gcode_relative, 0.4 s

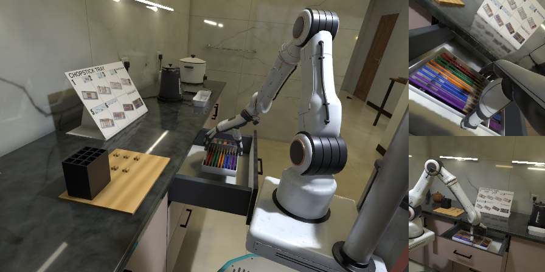R 406 -341 775, -1 1 -100, 98 21 0, 136, tips 21 -12 176, 30 157 171, 6 157 173, -18 156 170, -40 151 143. Base. Camera 162 647 1309, 31 -85 -42, -92 -37 9

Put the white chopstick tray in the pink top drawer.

G91 G1 X-0.3 Y0.1 Z-48.8 A0.0 B0.0 C0.0 S132.7
